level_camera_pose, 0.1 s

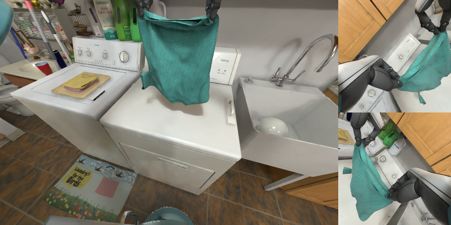R 112 29 390, 0 100 1, -9 -1 100, 0, tips 16 38 125, 21 51 126, 8 52 126. L -78 29 448, 0 100 0, -49 0 -87, 0, tips 17 -37 125, 22 -52 126, 6 -43 123. Base. Camera 1356, 0 72 70, 100 0 0
R528507347500600501491499600000t500500500i500500500m500500500 L481507362500600500451500413000t500500500i500500500m500500500 B500500500

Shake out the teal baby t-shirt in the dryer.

R527510345500600500491500600000t503537481i498476487m497488493 L480510360t502464481i497525487m499507496
